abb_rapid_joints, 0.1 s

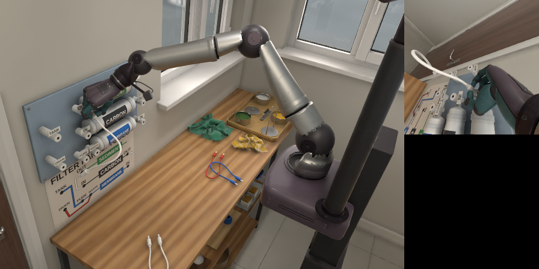R joints 5 48 39 67 13 31 -85, 701 289 499, 44 10 -89, 13 98 18, 3, tips 19 33 107, 18 57 108, 6 45 63, -10 43 55, -22 42 50. Torso joints 900. Camera -39 939 1108, 38 -73 -57, -85 -51 9
MoveAbsJ [5.3,48.4,39.1,66.9,12.5,31.2,-85.2], vmax, fine, tool0;
g_MoveTo 3.1;
Set_thumb [18.7,32.9,106.8];
Set_index [18.4,56.7,108.2];
Set_middle [6.2,45.4,62.7];
Set_ring [-10.0,43.2,55.4];
Set_little [-21.9,41.9,50.4];
Set_torso [899.5];

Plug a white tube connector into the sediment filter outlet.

MoveAbsJ [6.6,50.3,41.4,65.0,12.5,33.8,-90.2], vmax, fine, tool0;
g_MoveTo 0.0;
Set_thumb [18.7,40.9,102.8];
Set_index [21.4,45.7,101.2];
Set_middle [6.2,44.7,62.6];
Set_ring [-10.6,43.0,55.5];
Set_little [-21.3,41.2,50.4];
